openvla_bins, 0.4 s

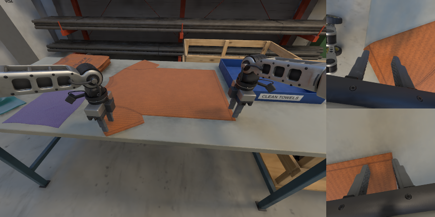R 305 9 598, 0 76 65, -6 65 -75, 44. L -218 60 543, 0 75 66, 10 -65 75, 44. Base. Head 6 41. Camera 1260, 0 -75 -66

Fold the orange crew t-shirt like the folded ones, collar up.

130 129 131 129 131 131 102 128 129 129 128 126 126 103 128 128 128 128 128
